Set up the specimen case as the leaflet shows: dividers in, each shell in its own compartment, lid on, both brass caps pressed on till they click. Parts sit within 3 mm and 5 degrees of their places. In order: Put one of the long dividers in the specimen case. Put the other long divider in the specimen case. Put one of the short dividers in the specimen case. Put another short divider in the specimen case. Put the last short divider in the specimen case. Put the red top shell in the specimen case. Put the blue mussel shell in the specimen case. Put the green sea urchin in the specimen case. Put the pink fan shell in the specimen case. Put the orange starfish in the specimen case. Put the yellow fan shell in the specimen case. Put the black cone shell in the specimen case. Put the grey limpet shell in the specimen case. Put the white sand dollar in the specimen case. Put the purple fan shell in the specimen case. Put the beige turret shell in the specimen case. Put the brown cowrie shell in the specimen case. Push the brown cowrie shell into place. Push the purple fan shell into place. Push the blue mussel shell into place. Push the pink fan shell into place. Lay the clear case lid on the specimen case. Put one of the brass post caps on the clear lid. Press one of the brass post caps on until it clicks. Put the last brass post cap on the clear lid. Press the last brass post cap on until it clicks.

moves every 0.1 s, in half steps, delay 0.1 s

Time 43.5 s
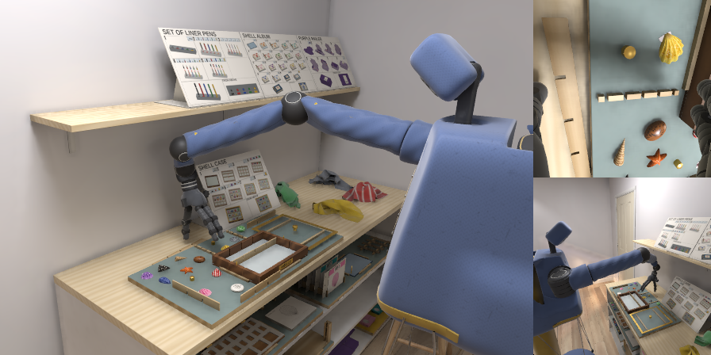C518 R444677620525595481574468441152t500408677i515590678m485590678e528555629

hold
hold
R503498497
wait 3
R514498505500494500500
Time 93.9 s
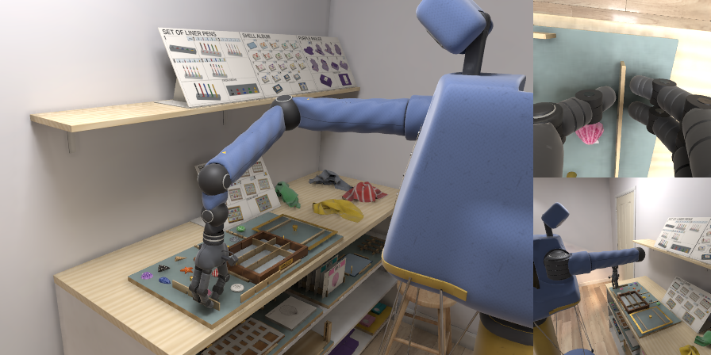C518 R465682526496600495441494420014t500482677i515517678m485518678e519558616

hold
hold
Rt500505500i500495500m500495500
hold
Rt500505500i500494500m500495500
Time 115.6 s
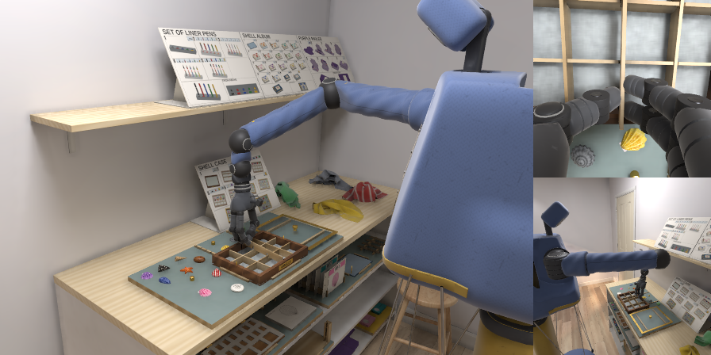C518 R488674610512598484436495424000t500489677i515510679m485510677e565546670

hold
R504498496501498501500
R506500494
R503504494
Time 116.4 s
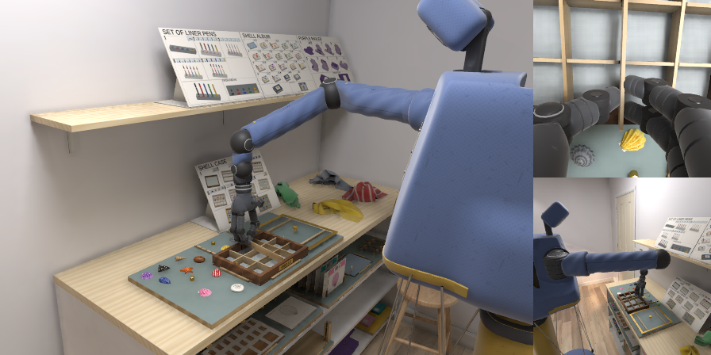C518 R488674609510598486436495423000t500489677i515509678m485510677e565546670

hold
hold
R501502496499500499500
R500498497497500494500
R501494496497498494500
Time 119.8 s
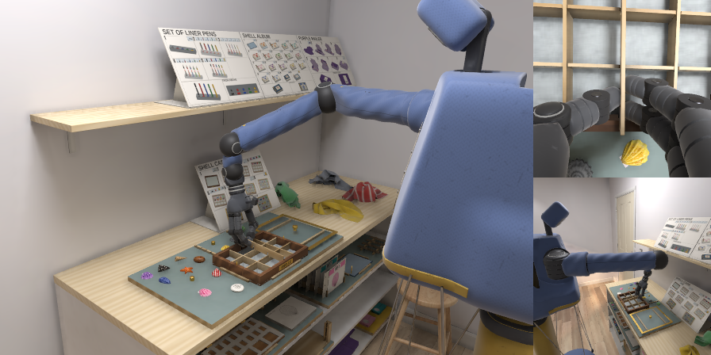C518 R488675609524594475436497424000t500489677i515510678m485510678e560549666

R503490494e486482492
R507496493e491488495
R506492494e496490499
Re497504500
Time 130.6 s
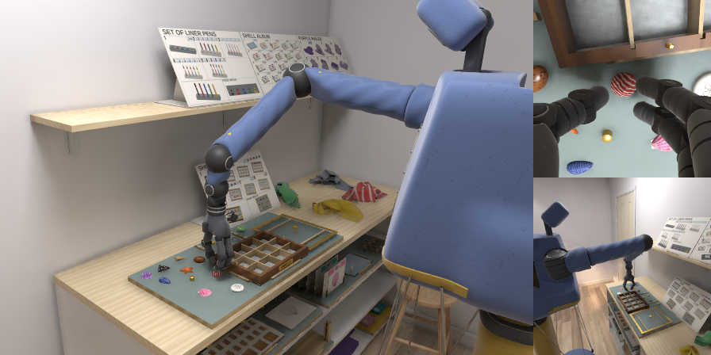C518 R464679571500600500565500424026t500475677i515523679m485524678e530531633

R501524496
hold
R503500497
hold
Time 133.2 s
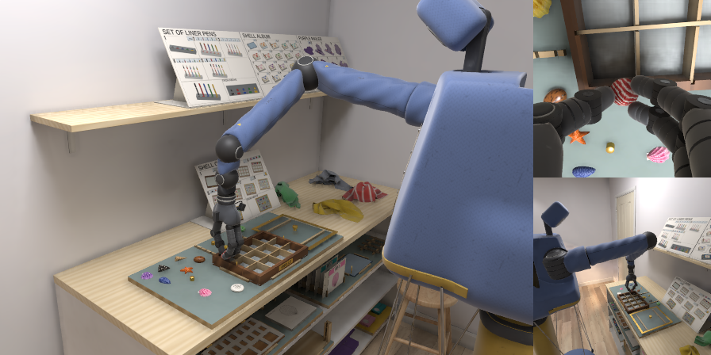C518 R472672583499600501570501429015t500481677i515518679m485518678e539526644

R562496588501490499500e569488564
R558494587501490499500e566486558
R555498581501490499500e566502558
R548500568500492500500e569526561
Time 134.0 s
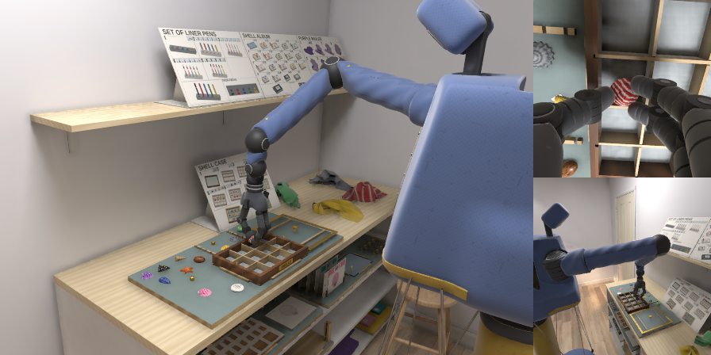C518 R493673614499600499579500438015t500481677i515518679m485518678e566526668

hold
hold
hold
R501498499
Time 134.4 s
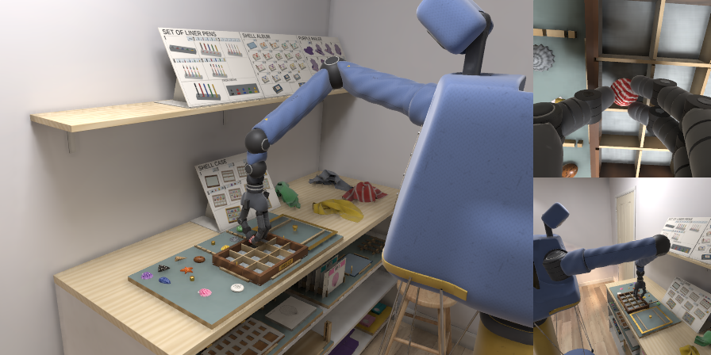C518 R493673615499600500578500438015t500481677i515518679m485518678e566526668

R501498499
hold
hold
R501508499
R501516499501500499500
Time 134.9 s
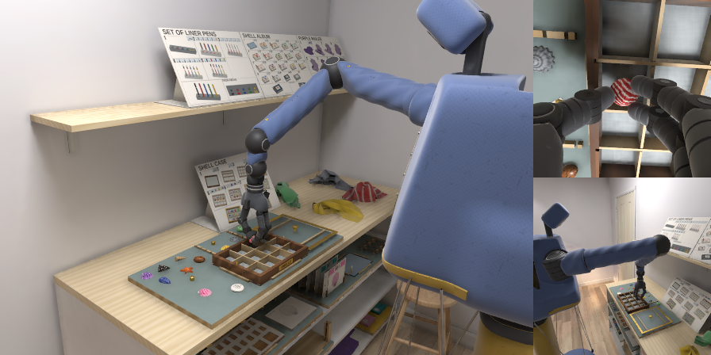C518 R493673615499600500578500438015t500481677i515518679m485518678e566526668

hold
R500502497
hold
hold
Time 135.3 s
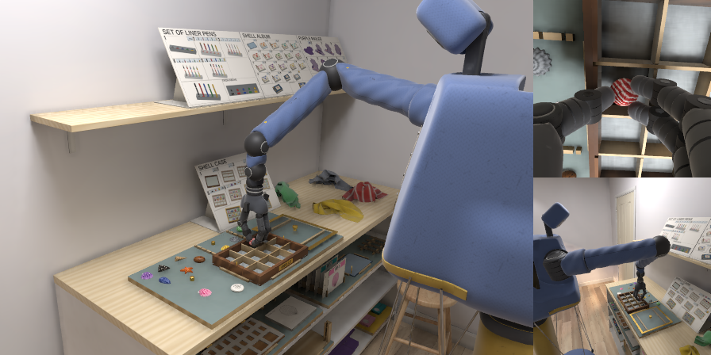C518 R493676615500600500578500438014t500481677i515518679m485518678e565528668

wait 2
Rt500502499i500497499m500499500
Rt500499500i500499500m500499500
Rt500498500i500502500m500502500
Rt500497500i500503500m500503500
Rt500497500i500504500
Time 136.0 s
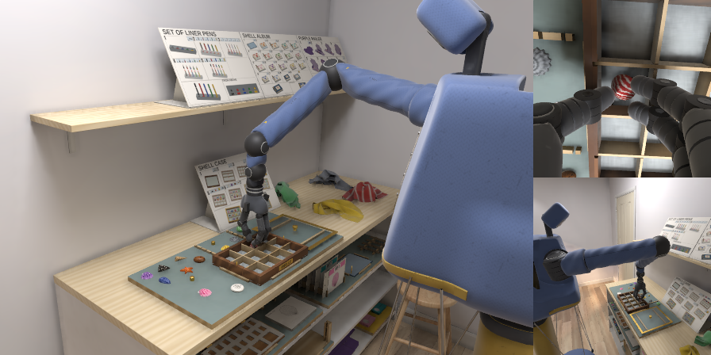C518 R494676615500600500578500438016t500480677i515519679m485518678e565528668

hold
Rt500497501
Rt500497501
Rt500496501
hold
Rt500496501
Rt500496501
hold
R500492497t500495501
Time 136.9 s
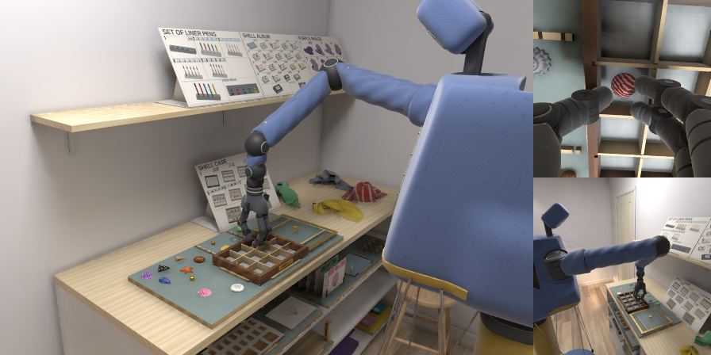C518 R494676615500600500578500438020t500478676i515522679m485521678e565528668

R500482497
R500476497
R501474499t500500501
R501478499t500503500
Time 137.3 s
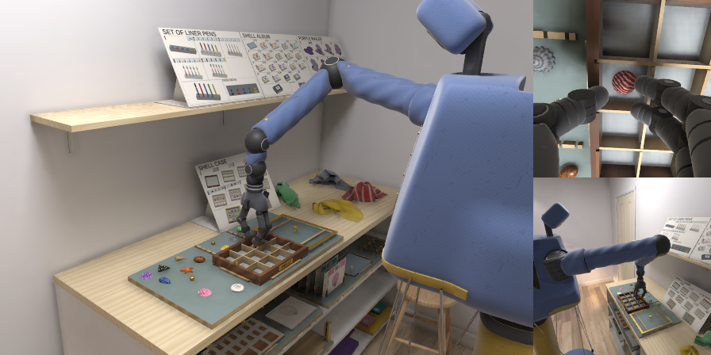C518 R493673615500600500578500438025t500474677i515522679m485521678e566526668

Rt500503499i500499499
hold
R500498497t500501499
hold
hold
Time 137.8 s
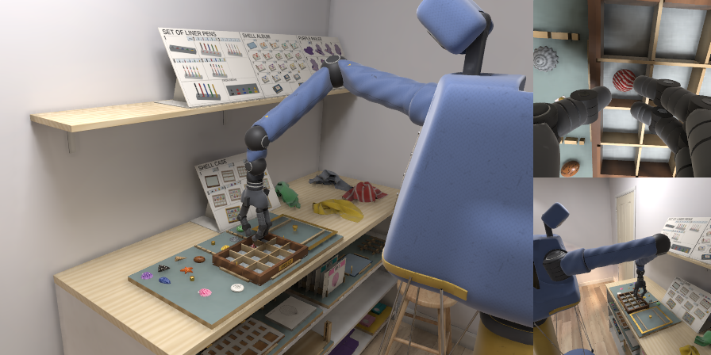C518 R494671615500600500578500438021t500477676i515521678m485521678e566525668

hold
R501496496
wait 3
Rt500497501i500504501m500504501
Rt500480506i500520505m500520505
Rt500461507i500544506m500545506
Rt500443501i500554501m500554501
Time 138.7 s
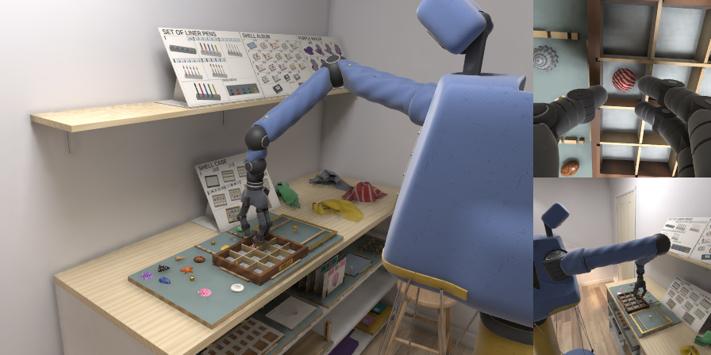C518 R494671615500600500578500438042t500467680i515532681m485531681e566525668

Rt500452496i500550495m500550495
Ri500532493m500532493
Rt500484495
Rt500492497i500506498m500506498
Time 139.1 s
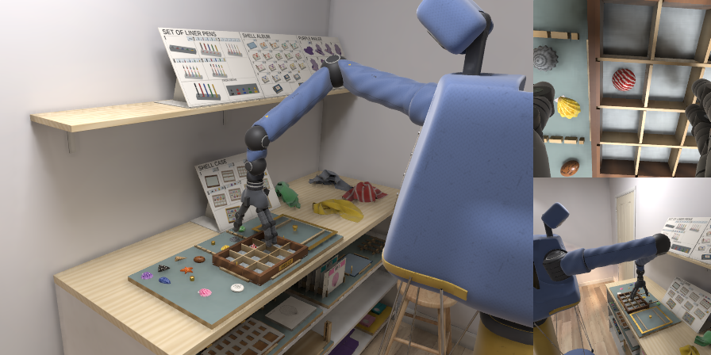C518 R494671615500600500578500438152t500413679i515587679m485587679e566525668

hold
R494496492500496500500t500508499i500491500m500491500
R483498483500488500500t500512500i500487500m500488500
R468498472500480500500t500512500i500488500m500488500
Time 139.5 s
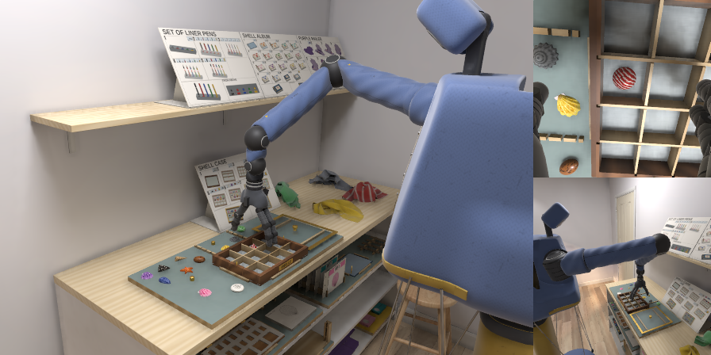C518 R493670614500600500580500440150t500412677i515585679m485585679e566524668

R457498461501470501500t500510500i500489500m500489500
R450498454501466501500t500507500i500489500m500489500
R447500451500464500500t500506500i500489500m500489500
R447500454500464500500t500506500i500489500m500489500
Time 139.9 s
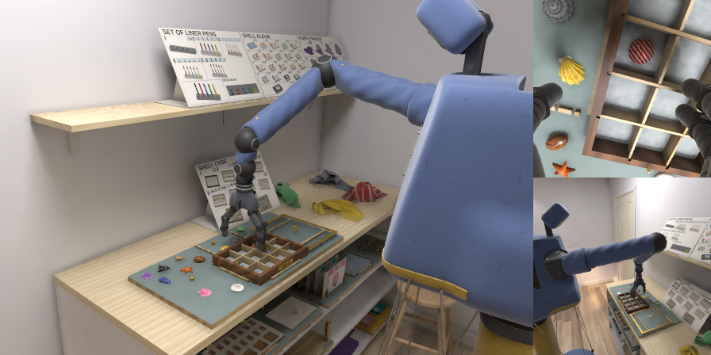C518 R483671606500600500591500459123t500425677i515570678m485571678e557524661

R448498456501464501500t500507500i500489500m500489500
R450498454501464501500t500507500i500488500m500489500e452498449
R448498453500464500500t500508500i500488500m500489500e454498447
R447498454500464500500t500509500i500488500m500488500e455500449
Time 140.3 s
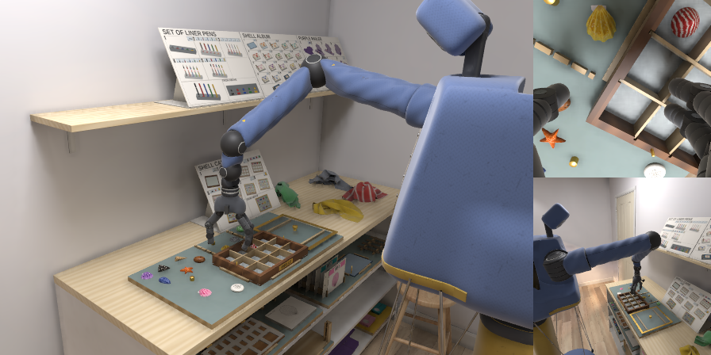C518 R472671597500600500599500485102t500433677i515557678m485558678e546524650

R447498454500464503500t500509499i500488495m500488496e455500449
R448502453500464503500t500509499i500488489m500488491
R448500453500464500500t500509500i500487484m500488485
R447498454500464500500t500509500i500489486m500488485
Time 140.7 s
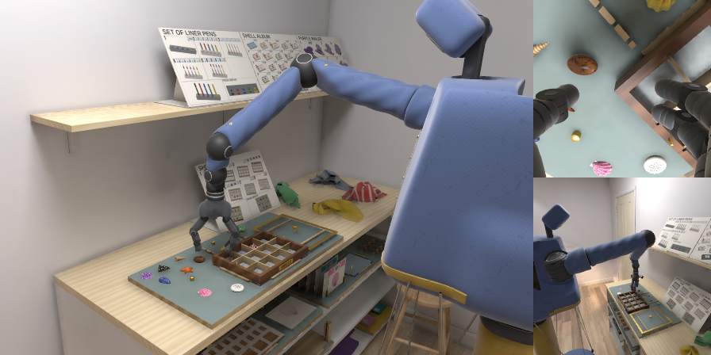C518 R460672588500600500599500513075t500444676i515541671m485542672e536523638

R447500454501462501500t500512493i500489492m500489490
R448500456500464503500t500512489i500490497m500490496e464512448
R448498456500464503500t500512485i500494499m500494499e467528457
R448498456501464501500t500512488i500495500m500495500e467530454
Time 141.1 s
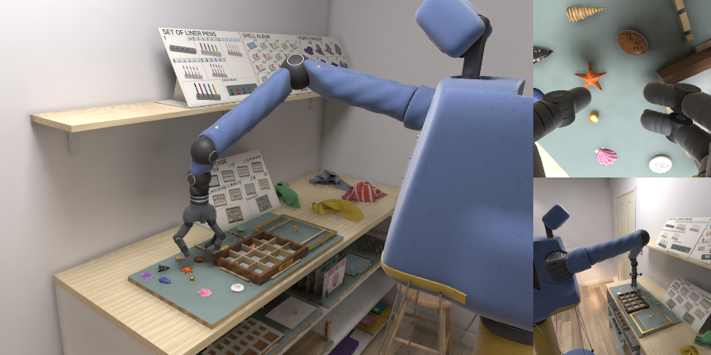C518 R448672578500600500592500539047t500458669i515528660m485528660e527524626

R448500453501464501500t500510492i500496500m500496500e464518440
R448500453501464501500t500508497i500497500e465512436
R447498451501464501500t500505499e468528444
R447498454501464501500t500505500m500499500e471538450
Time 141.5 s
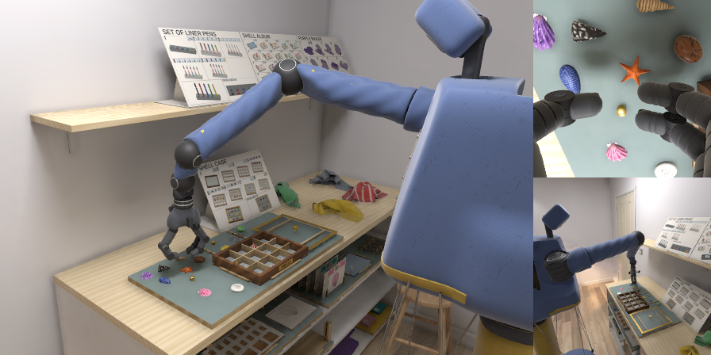C518 R437672569500600500578500563031t500470658i515523660m485524660e520527614

R448500456500464500500e471544447
R453506460500468500500t500505499i500497499m500498499e475544451
R463518467500474503500t500501500i500499500m500499500e477548455
R474524475500482503500t500503499i500497499m500496499e482548466
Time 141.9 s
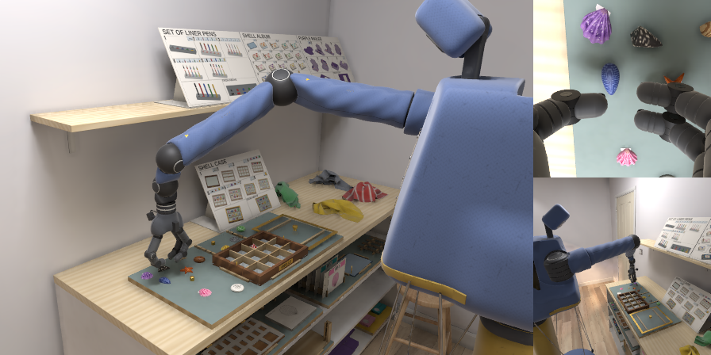C518 R426674560501600499559500581025t500475658i515522660m485523660e514535603

R488528486t500500501i500501501m500500501e490546485
R499520496501498501500e496534496
R503508500
Ri500501500m500501500
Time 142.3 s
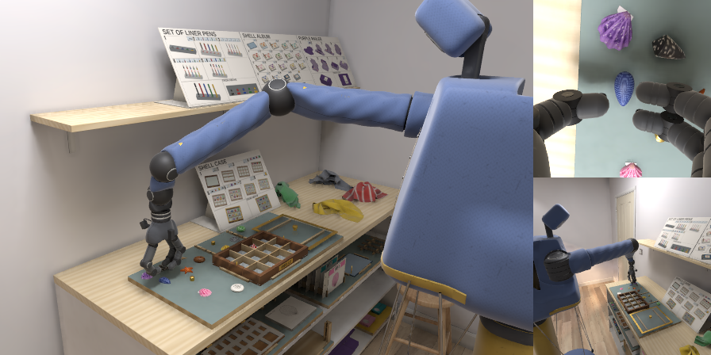C518 R423679558500600500554500584024t500476659i515522660m485522660e512542599

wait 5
R501498499
hold
hold
R503510500
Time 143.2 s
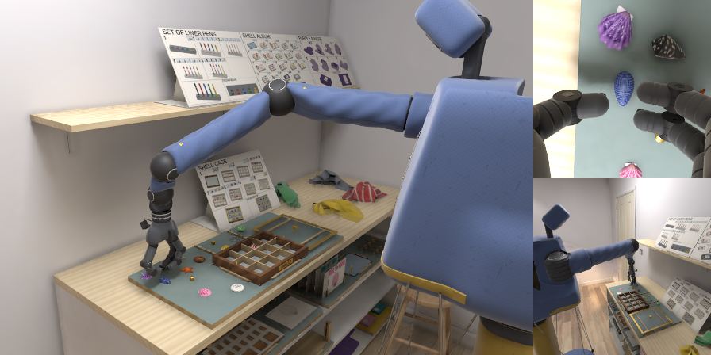C518 R423679558500600500554500584024t500476659i515523660m485523660e512543599

R504522499
R504534499
R501538499e494544494
R501530499e497550500
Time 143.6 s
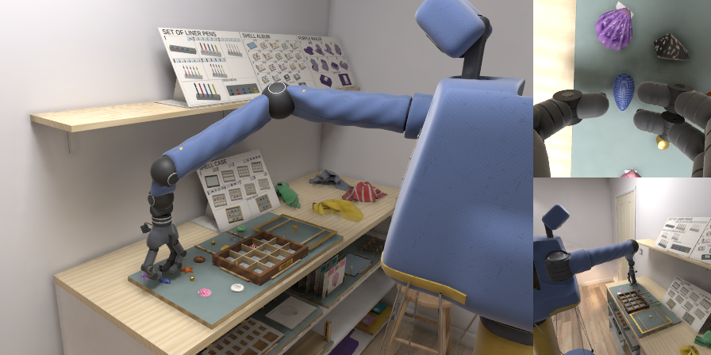C518 R423684558500600500554500584024t500476659i515523660m485523660e512546599

R501518499e499542501
R501508499
hold
hold
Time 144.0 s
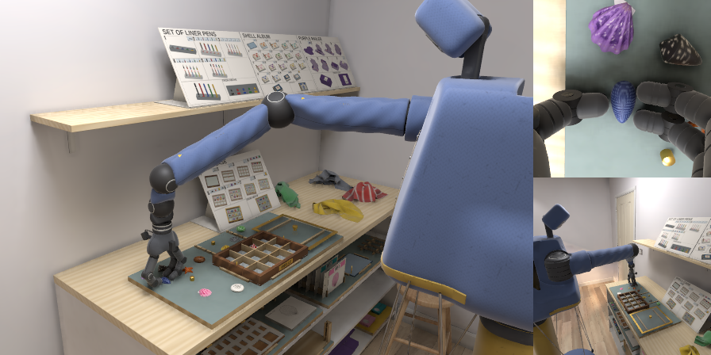C518 R423689558500600500554500584024t500476659i515523660m485522660e512553600

R503498497
Rt500505500i500496500m500496500
Ri500495500m500495500
Rt500505500i500495500
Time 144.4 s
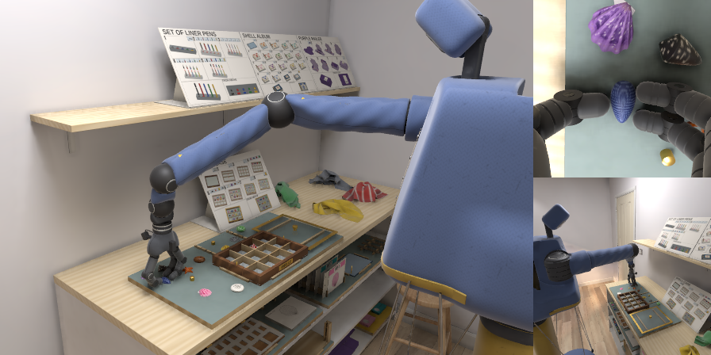C518 R423689558500600500554500584021t500478659i515521660m485521660e512553600

Rt500504500i500495500m500496500
Rt500499499i500499499m500500499
Rt500501498i500497498m500499499
Rt500502498m500498499
Rt500504498i500497498m500498499
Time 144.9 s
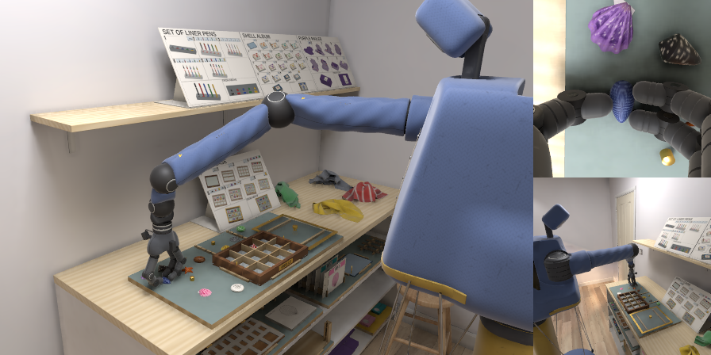C518 R424689558500600500554500584017t500479659i515519660m485518659e512553600

Ri500497499
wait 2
R501492499
R501486499
R501476499
R504470499500502500500
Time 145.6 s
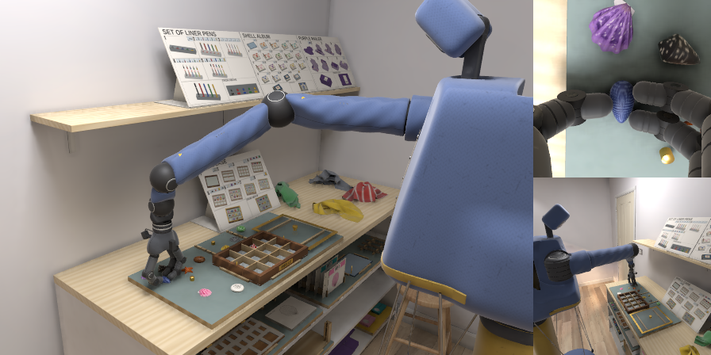C518 R423688558500600500554500584016t500479659i515519660m485518659e512552600

R510472504500512500500
R516480510500522500500
R520488514500526500500
R521492512500528500500
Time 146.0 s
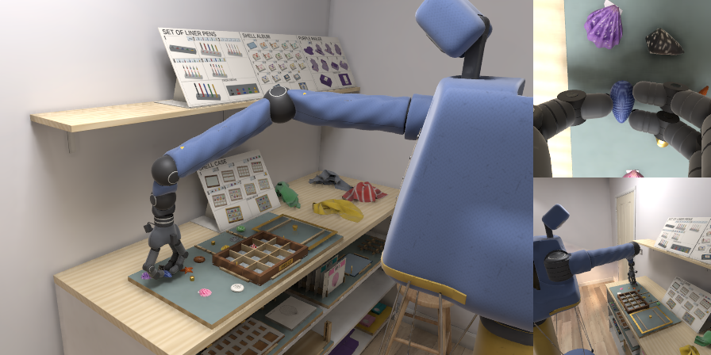C518 R425683559500600500561500579016t500479659i515519660m485518659e514549604

R521496512499530499500
R521496512499530499500
R523494514500528500500
R523494511500528500500
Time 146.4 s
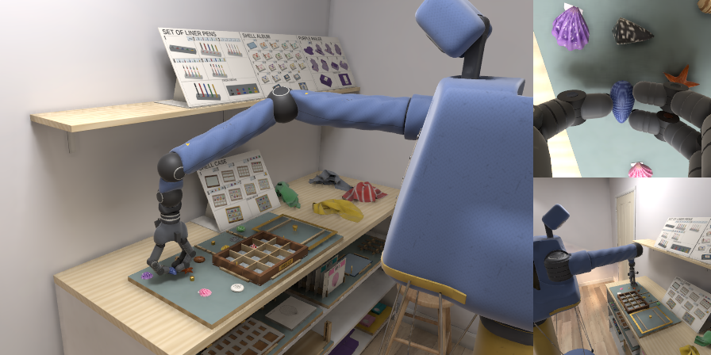C518 R429682562500600499577501564016t500479659i515519660m485518659e516550611

R521494512500530500500
R521494512501530499500
R521494512500528497500
R521496510499528499500
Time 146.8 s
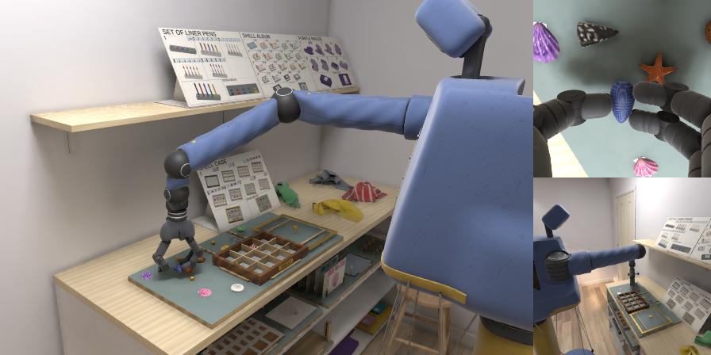C518 R434681566499600500589500545016t500479659i515519660m485518659e519551618

R521496512500528500500
R521494512500528500500
R520494511500530500500
R519494512501530499500
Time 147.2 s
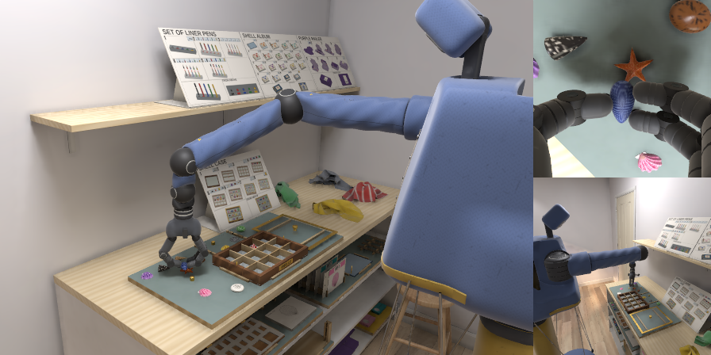C518 R439680568500600500597500526016t500479659i515519660m485518659e523553624

R520494511501528499500
R521494512500528500500
R521496512500530500500
R521494509499530499500e513506518
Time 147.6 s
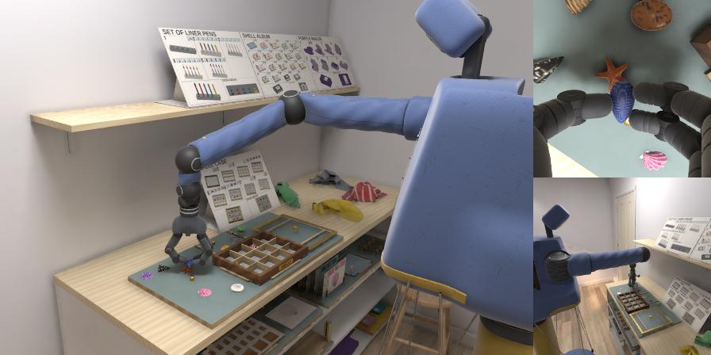C518 R443679572500600500600500504016t500479659i515519660m485518659e526555629

R521494510499528499500e509488514
R521494512500528500500
R521494512500528500500
R521494512501528499500
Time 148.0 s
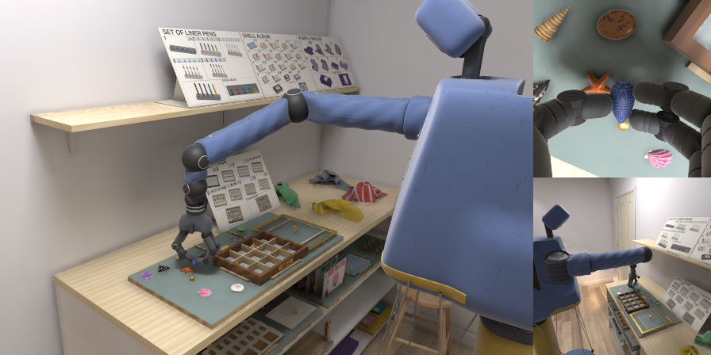C518 R447679575500600500598500482016t500479659i515519660m485518659e529554634

R521496512501530499500
R520496511500530500500e510494515
R521494512499528499500e510488515
R521492512499528499500e510484515
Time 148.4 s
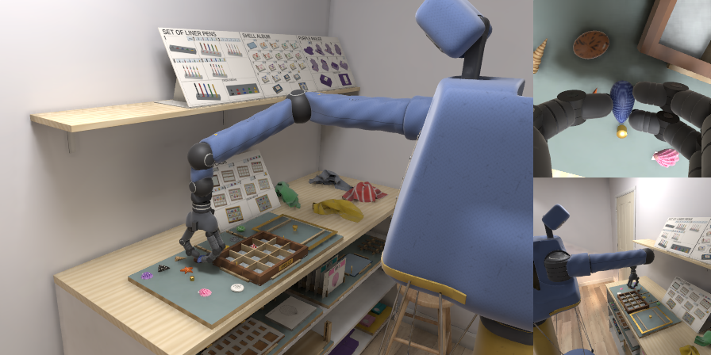C518 R452678578500600500592501460016t500480658i515519660m485518659e532554638

R523494514500528500500e512480517
R527496518500526500500
R537494525500520500500
R544496532500512500500
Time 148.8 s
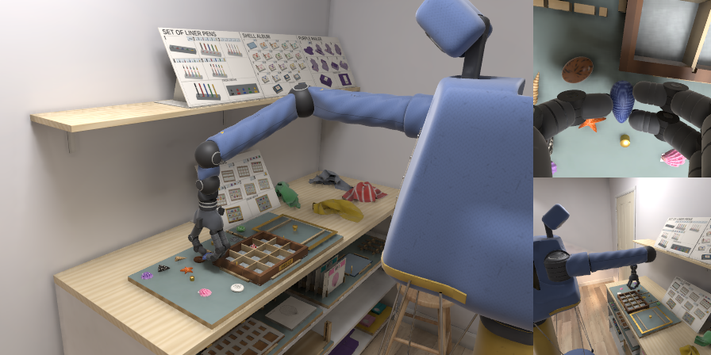C518 R457677581500600500582500442016t500480658i515519660m485518659e536550643

R550498534e536494540
R553498537
R553496537
R554498539
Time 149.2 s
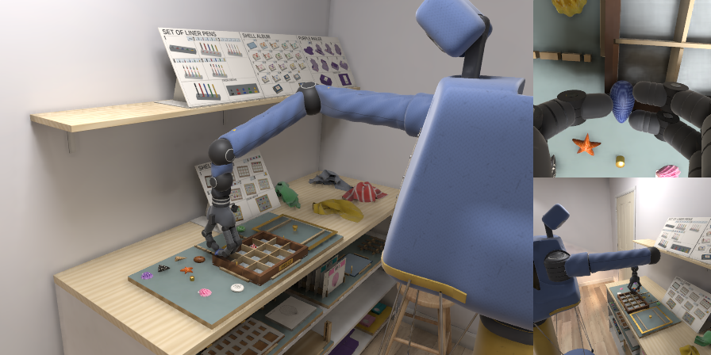C518 R467677589499600500578501438016t500480658i515519660m485518659e544549652

R554498539
R553498537
R544498532
R536498523
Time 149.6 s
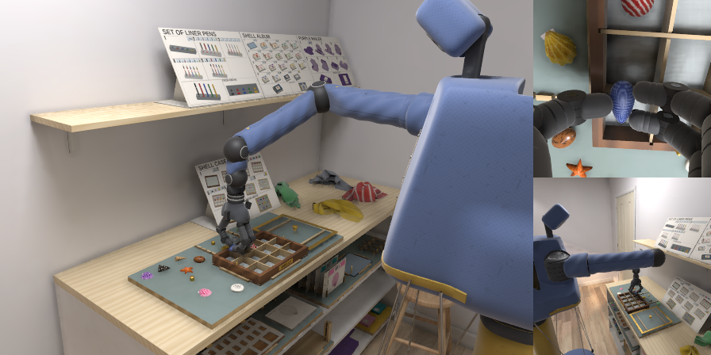C518 R479677598499600500579501438016t500480658i515519660m485518659e554548662

R523504514
R511508505
R504506501
R501500499501500499500t500503499i500496498m500497499
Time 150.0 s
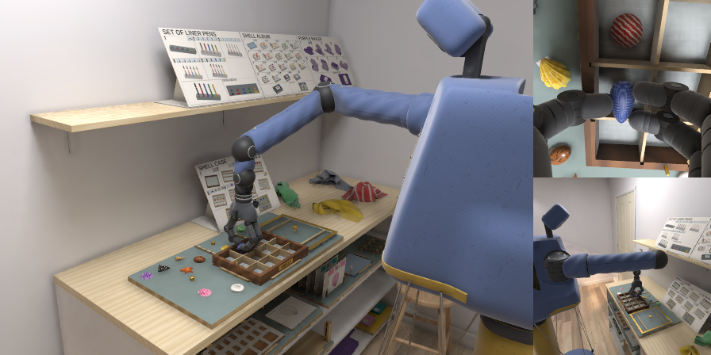C518 R484678602500600500579500438016t500480658i515519660m485518659e559549666

hold
hold
R503500500500502500500
R504502501
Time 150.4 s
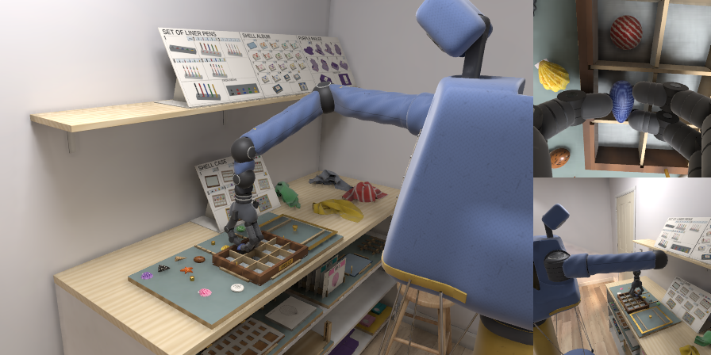C518 R484679602500600500579500438016t500479659i515519660m485517659e559549665

R504502501500502500500
hold
hold
R501496496
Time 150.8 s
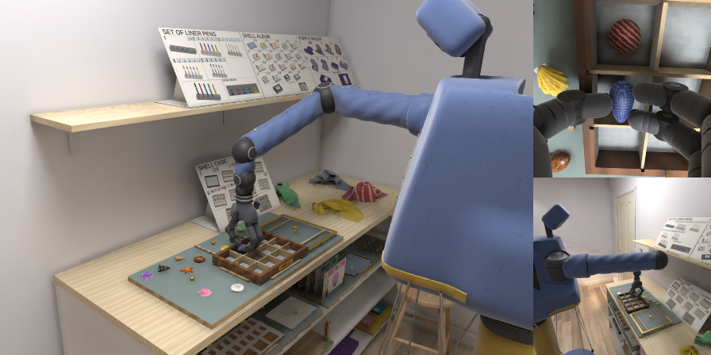C518 R485679603500600500578500437016t500479659i515519660m485517659e559550666

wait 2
Rt500502499i500498499m500499499
R500498497t500499500i500499500m500499500
Rt500498500i500502500m500502500
Rt500497500i500503500m500503500
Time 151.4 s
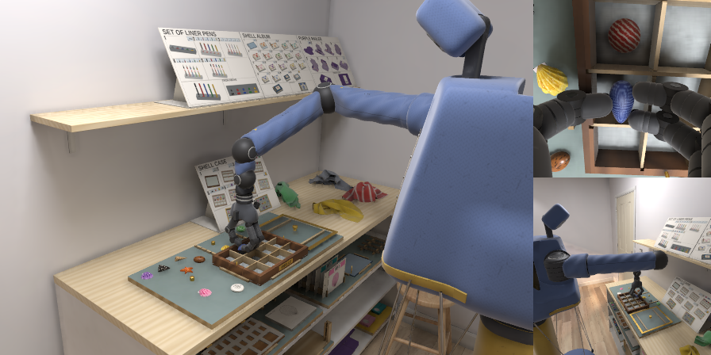C518 R485679603500600500578500437016t500479659i515519660m485517659e559550666

Rt500493500i500508500m500509500
Rt500490500i500511500m500512500
Ri500509500
Rm500506501
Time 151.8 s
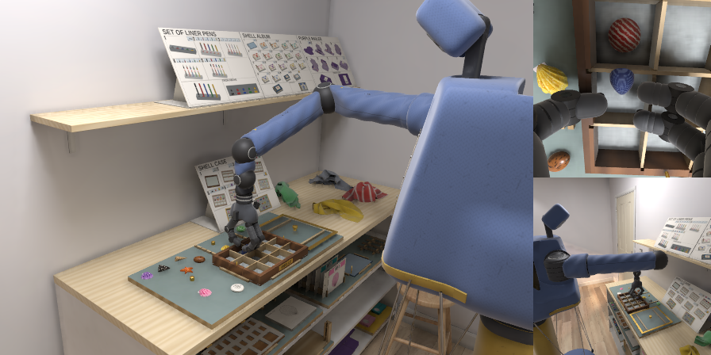C518 R485679603500600500578500437030t500472659i515525660m485524659e559550666

hold
hold
hold
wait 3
R499488507t500502500i500499500m500499500e507490507
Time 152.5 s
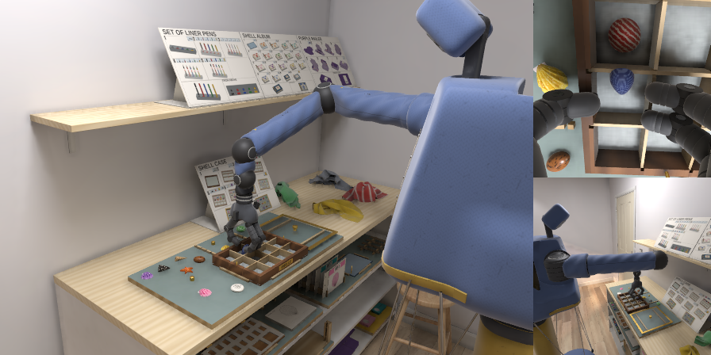C518 R485679603500600500578500437040t500467659i515531660m485530660e559550666

R498482523500502500500e513486510
R495484554500506500500e527488521
R493492585500508500500i500499500
R489496612500508500500
